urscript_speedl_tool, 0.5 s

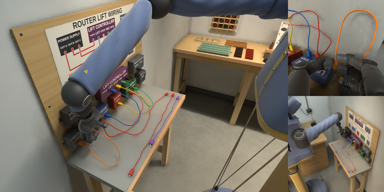R -236 647 617, -4 91 40, -41 35 -84, 4, tips 0 -15 159, 15 9 159, -15 13 160. Base. Camera 768, 0 58 81, 100 0 0

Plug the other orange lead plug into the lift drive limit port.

speedl(in_tool([0.015, -0.043, 0.071, 0.21, -0.01, -0.05]), a=5)
rq_move(255)
set_thumb([0.000, 0.000, 0.000])
set_index([0.000, 0.000, 0.000])
set_middle([0.000, 0.000, 0.000])
set_base([0.000, 0.000, 0.000])
